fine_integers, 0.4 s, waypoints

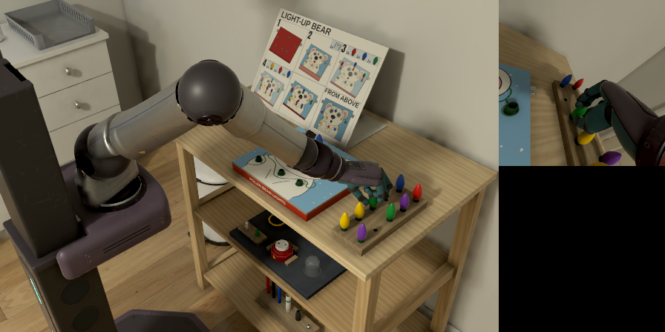R 547 -314 60, 26 -21 -94, 79 -52 33, 16, tips 15 29 124, 24 60 125, 6 60 125, -10 40 66, -21 39 60. Base. Camera -244 -885 876, 48 64 -60, 77 -63 -5
54702,-31431,6006,24857,13387,1947,1590,1475,2888,12442,2362,5974,12517,611,5982,12493,-980,4025,6571,-2146,3868,5959,0,0,0

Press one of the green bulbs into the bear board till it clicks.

55062,-29199,10038,24958,13586,1821,0,1661,4833,11866,2265,4945,12228,619,5378,12237,-976,4022,6051,-1996,3973,5438,2,-11,0
